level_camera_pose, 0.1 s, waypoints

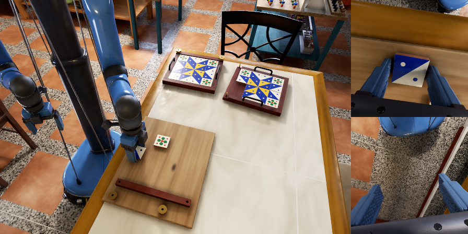R -514 771 630, 0 100 0, 98 0 21, 94. L -138 747 504, 1 100 -2, 34 2 94, 61. Base. Camera 1793, 0 74 67, 100 -1 0
R371693407500600500598500521094 L465687376501600498534502594061 B500500500

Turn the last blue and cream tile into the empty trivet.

L465687376501600498534502594045
